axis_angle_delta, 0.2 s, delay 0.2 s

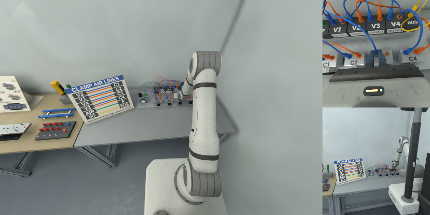R 717 -34 76, 70 4 -72, 6 -100 0, 12. Base. Camera 1 147 755, 65 -3 -76, -4 -100 0

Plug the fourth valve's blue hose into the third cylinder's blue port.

position: 0.0 -0.1 -1.0; rotation: -0.15 -0.99 0.06 1.2; gripper: 0.0
